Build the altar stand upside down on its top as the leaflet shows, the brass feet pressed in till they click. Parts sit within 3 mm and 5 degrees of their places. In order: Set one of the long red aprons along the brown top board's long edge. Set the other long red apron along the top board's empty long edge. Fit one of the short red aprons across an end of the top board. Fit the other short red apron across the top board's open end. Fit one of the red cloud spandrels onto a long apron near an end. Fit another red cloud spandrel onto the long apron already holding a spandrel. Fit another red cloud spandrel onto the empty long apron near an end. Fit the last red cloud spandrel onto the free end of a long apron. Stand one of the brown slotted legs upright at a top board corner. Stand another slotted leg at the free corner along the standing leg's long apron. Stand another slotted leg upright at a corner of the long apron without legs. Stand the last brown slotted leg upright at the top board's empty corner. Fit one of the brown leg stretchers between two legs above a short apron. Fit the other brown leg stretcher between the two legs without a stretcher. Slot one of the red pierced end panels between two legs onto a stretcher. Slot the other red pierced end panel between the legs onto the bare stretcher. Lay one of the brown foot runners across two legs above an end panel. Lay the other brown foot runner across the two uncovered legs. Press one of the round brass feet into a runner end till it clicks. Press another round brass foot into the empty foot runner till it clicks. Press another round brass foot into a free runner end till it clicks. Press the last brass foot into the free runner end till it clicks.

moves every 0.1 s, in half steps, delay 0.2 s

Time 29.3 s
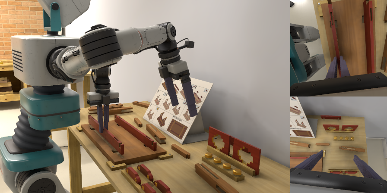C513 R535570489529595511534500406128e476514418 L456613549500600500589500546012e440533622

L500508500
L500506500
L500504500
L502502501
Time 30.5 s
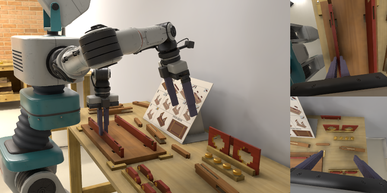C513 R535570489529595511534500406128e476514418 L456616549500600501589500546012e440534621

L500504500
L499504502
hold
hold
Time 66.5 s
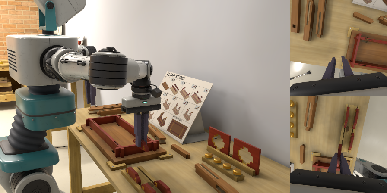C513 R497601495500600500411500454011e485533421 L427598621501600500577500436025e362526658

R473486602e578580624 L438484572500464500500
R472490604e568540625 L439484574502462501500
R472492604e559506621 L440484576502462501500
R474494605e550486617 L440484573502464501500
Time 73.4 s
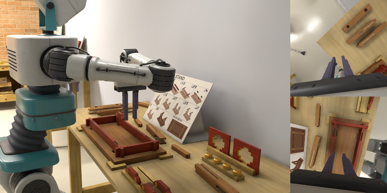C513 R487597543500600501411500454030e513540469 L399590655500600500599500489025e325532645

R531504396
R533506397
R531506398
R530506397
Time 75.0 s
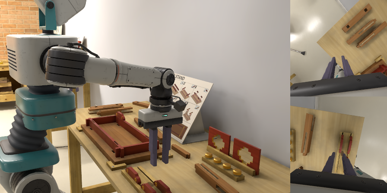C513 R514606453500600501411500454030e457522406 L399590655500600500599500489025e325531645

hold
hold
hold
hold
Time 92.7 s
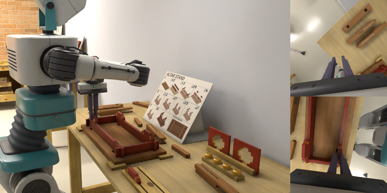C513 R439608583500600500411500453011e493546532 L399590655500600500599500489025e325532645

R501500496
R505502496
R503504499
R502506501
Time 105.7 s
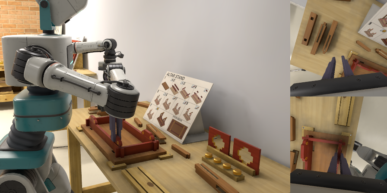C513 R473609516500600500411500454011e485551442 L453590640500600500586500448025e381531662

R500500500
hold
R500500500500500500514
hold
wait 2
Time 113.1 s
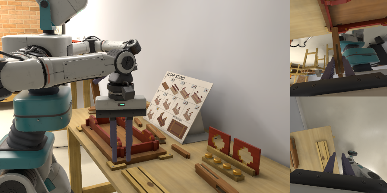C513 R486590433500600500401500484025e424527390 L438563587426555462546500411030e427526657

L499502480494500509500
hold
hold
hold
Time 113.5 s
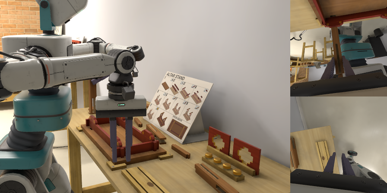C513 R486590433500600500401500484025e424528390 L437563582421547460546500411030e431527655

L498510500
L498520500
L500518502
L500512502
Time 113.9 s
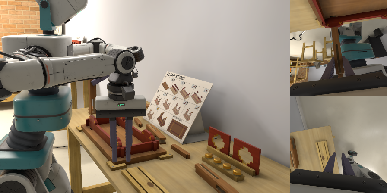C513 R486590433500600500401500484025e424528390 L437565582422547460546500411030e431528655

L500508500
hold
L502502500
L504500503
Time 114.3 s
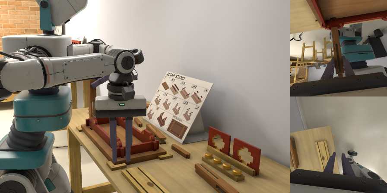C513 R486590433500600500401500484025e424528390 L437567582422547460546500411030e431529655

L500500502
L496500501
L494500499
L497500495
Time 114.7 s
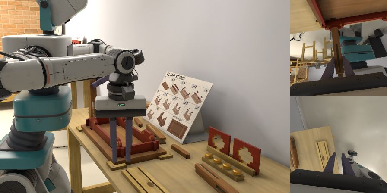C513 R486590433500600500401500484025e424528390 L437567582422547460546500411030e431529655

L503500494
L505500497
L502502500
L499504504
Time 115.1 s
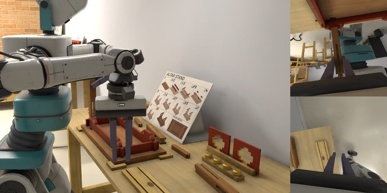C513 R486590433500600500401500484025e424528390 L437568581422547460546500411030e431529655

hold
hold
L500500500
hold
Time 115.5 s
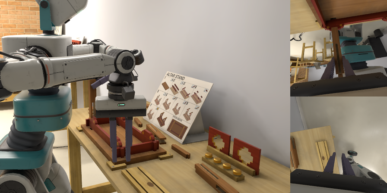C513 R486590433500600500401500484025e424528390 L437568582422547460546500411030e431529655

L500502500
L500518500
L500534500
L500540500
L500540500
L500540500e502510498
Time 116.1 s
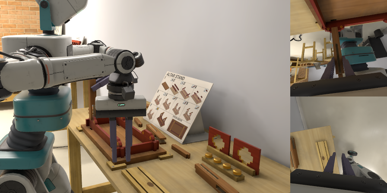C513 R486590433500600500401500484025e424528390 L437573582421547460546500411030e431532655

Re502504500 L500538500e505506497
L500528500
L502514500
hold
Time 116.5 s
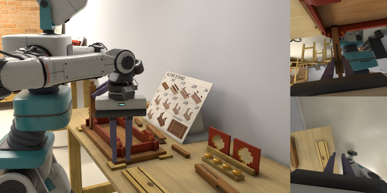C513 R486590433500600500401500484025e424528390 L437582582421547460546500411030e432534654

L502502500
L500500502
L498500502
L496500499
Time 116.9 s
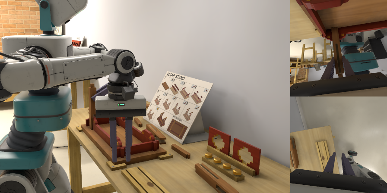C513 R486590433500600500401500484025e424528390 L437583582422547460546500411030e432534654

L498500498
L501500496
L503500496
L502502500
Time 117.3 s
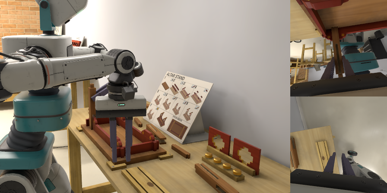C513 R486590433500600500401500484025e424528390 L437583582422547460546500411030e432534654

L500504502
L500504502
hold
hold
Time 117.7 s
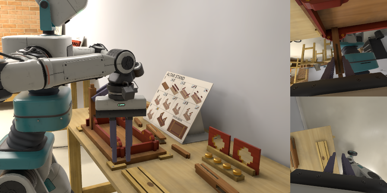C513 R486590433500600500401500484025e424528390 L437584582422547460546500411030e432535654

L500504500
L500510500
L500510500
L500508500
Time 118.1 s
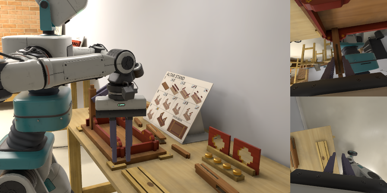C513 R486590433500600500401500484025e424528390 L437585582422547460546500411030e432535654

hold
hold
hold
L500500500500500500513
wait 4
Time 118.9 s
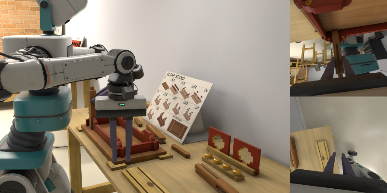C513 R486590433500600500401500484025e424528390 L437586582422547460546500411030e433536654

hold
hold
hold
L521488509
L539476520
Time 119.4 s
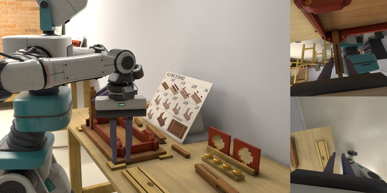C513 R486590433500600500401500484025e424528390 L437586582422547460546500411043e433536654

L543474525504498501500
L538478528508496501500
L527488533517490505500
L516500537529484509505e495484503
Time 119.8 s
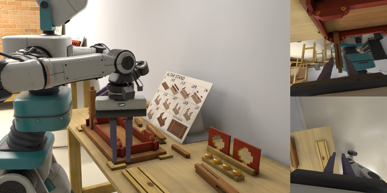C513 R486590433500600500401500484025e424528390 L446581587422548460548503412043e435534652

L510508540533482509500e491482507
L508510542531482509500e489486506
L508510542531482509500
L508512542531480507500
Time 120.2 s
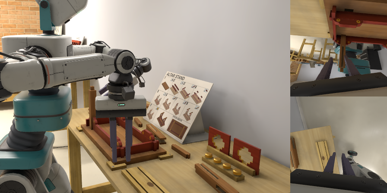C513 R486590433500600500401500484025e424528390 L449582596424552461558525422048e434531654

L506512541531480507500
L505512543531480507500
L508512542531480507500
L506514539531480509500
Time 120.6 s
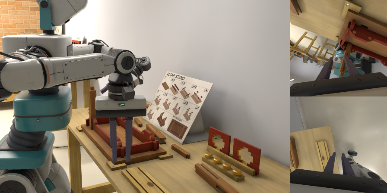C513 R486590433500600500401500484025e424528390 L450584605427557462566546441048e430529655

L506514541529480509500
L506514541529478507500
L506514541529478507500
L506512541529478507500
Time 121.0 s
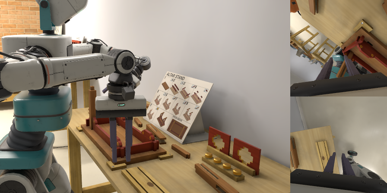C513 R486590433500600500401500484025e424528390 L452587614430561463571561465048e428528656

L508512542529478507500e496488501
L506514541529478507500
L506514541529476507500
L506514541528476504500
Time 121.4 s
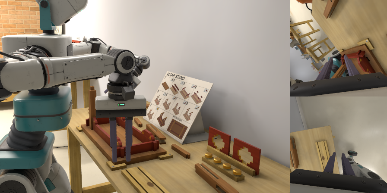C513 R486590433500600500401500484025e424528390 L453590624432565465571570492048e427527657

L506514541528476504500
L506514541527476506500
L506514541527476506500
L506514541527476506500
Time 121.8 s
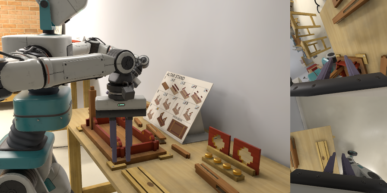C513 R486590433500600500401500484025e424528390 L454593633436569467567572521048e425527657

L506514541528474504500
L506514541528474504500
L506516541526474504500
L506516539526474504500
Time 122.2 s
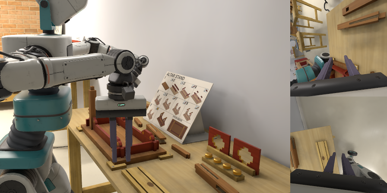C513 R486590433500600500401500484025e424528390 L455596642439573469556567548048e425527658

L506514541526472504500
L506514541526472504500
L504514541526472504500
L506514541524472504500
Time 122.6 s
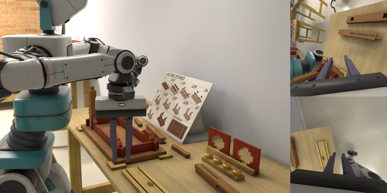C513 R486590433500600500401500484025e424528390 L457600651443577471541557571048e424527658

L506514541524472504500
L506516541524472504500e507498497
L506516541524472504500e509494495
L506514541524472504500e507502497
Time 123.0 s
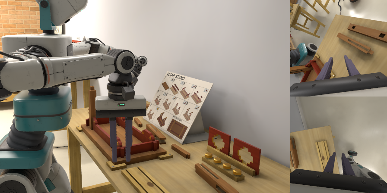C513 R486590433500600500401500484025e424528390 L458603660446580473522544587048e425527657

L506514541524470504500e505506497
L506514541522470503500e509506495
L506514541522470501500e507504497
L506516541522470501500
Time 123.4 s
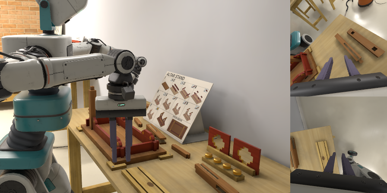C513 R486590433500600500401500484025e424528390 L459606670450583475499529596048e427528657

L506514541522470501500
L506514541522470501500
L506514541520470501500
L504514539520470503500
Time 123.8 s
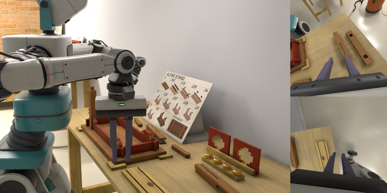C513 R486590433500600500401500484025e424528390 L460609679455586478476512596048e430530655

L505512531516474502500
L504510523512482500500
L502504512
hold
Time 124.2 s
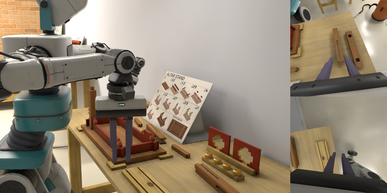C513 R486590433500600500401500484025e424528390 L461612686458588479457501590048e434533653

L500500500500500500500
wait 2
L494512497
L487526492
L481536491
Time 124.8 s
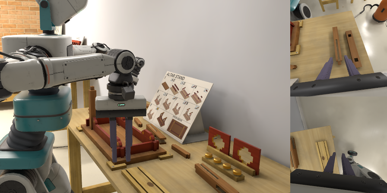C513 R486590433500600500401500484025e424528390 L461612686458588479457500590048e433533654

L481538491
L481538491
L483536491
L488522496
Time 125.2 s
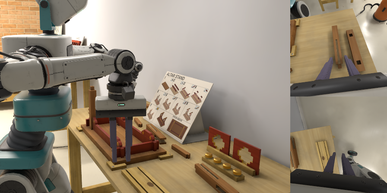C513 R486590433500600500401500484025e424528390 L457620684458588480457500590048e429535656

hold
hold
L500500498500500500460
L500500500500500500460
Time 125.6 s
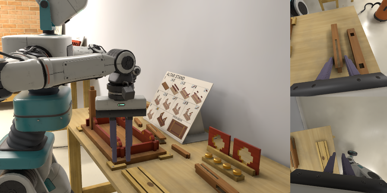C513 R486590433500600500401500484025e424528390 L455624683458588479457500590048e427536656

L500500500500500500460
L500500500500500500460
L500500500500500500490
L500500500500500500490
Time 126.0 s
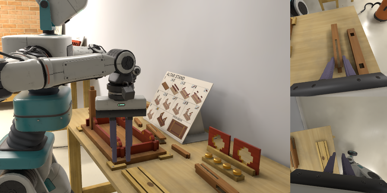C513 R486590433500600500401500484025e424528390 L455624683458588480457500590030e427535656

L500500500500502500490
hold
hold
hold
hold
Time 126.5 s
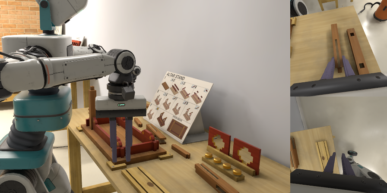C513 R486590433500600500401500484025e424528390 L455624683458588480457500591030e427535657

L500476500
L501452496
L501444480492512501500
L502448460484524499500
R500500500 L504456446482530499500
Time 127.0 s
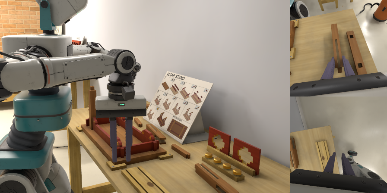C513 R486590433500600500401500484025e424528390 L455616681457588480461502592030e424531658

L506462438480530499500e491478503
L506466434478530501500
L506468434478530501500
L506470434478530499500
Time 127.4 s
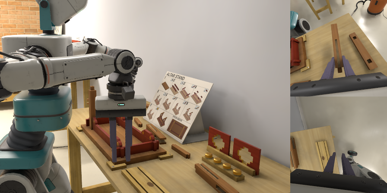C513 R486590433500600500401500484025e424528390 L457607668453585478483516597030e421526659

L506470434478530499500
L507470432478528499500
L507472432478528497500
L506472434476528496500
